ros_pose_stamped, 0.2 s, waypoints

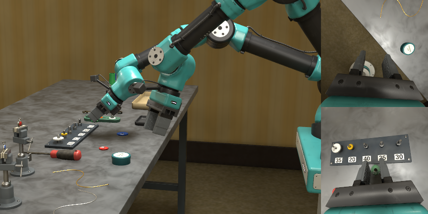R 889 -41 73, 72 6 -69, 9 -100 0, 26. L 591 349 149, 28 22 -93, 61 -79 0, 44. Camera 331 1778 550, 17 -96 -23, -98 -17 1
right_pose: {position: {x: 0.8887, y: -0.0406, z: 0.0733}, orientation: {x: -0.919, y: -0.041, z: -0.392, w: 0.016}}
right_gripper: {position: 0.0258}
left_pose: {position: {x: 0.5911, y: 0.3495, z: 0.1494}, orientation: {x: -0.930, y: -0.319, z: -0.173, w: 0.059}}
left_gripper: {position: 0.0440}

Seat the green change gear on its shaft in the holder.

right_pose: {position: {x: 0.9359, y: -0.0574, z: 0.0722}, orientation: {x: -0.918, y: -0.025, z: -0.396, w: 0.010}}
right_gripper: {position: 0.0200}
left_pose: {position: {x: 0.5912, y: 0.3495, z: 0.1493}, orientation: {x: -0.930, y: -0.319, z: -0.173, w: 0.059}}
